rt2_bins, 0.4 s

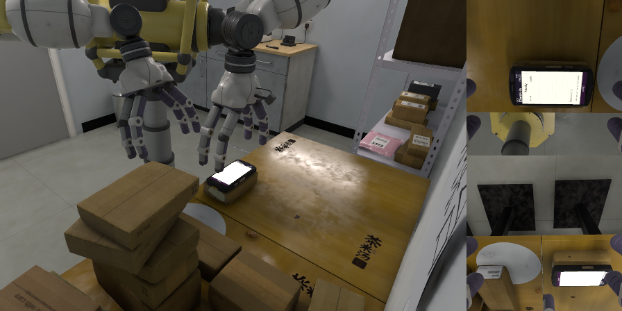R 463 175 160, 21 31 -93, -83 56 0, 189, tips 29 -107 235, 29 107 235, -29 107 234, -29 -107 235. L 465 390 143, 1 -1 -100, 83 -56 1, 195, tips 30 110 235, 29 -110 235, -29 -110 235, -29 110 234. Camera 1290 417 591, -87 -3 -50, -6 100 4

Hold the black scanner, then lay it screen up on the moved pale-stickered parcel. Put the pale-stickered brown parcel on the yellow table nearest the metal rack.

0 128 128 128 128 128 128 17 128 128 128 128 128 128 128 128 128 128 128 128 101 133 160 128 128 128 9 128 128 128 128 128 128 128 128 128 128 128 128
